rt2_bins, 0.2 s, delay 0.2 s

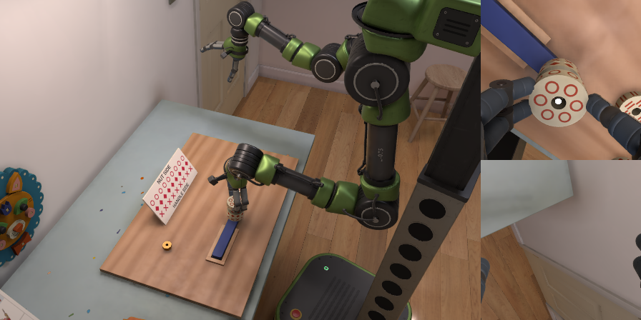R 768 -155 245, 65 6 -76, 75 8 65, 126, tips 0 -75 146, 12 74 147, -12 74 147. L 383 260 103, 0 1 -100, 82 -58 -1, 44, tips 0 30 145, 12 -30 146, -12 -31 147. Base. Camera -113 984 1083, 41 -61 -68, -81 -58 3

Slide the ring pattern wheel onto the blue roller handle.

0 128 128 128 128 128 128 0 128 128 128 128 128 128 128 128 128 128 128 125 128 128 128 196 128 136 130 128 122 130 128 121 130 128 128 128
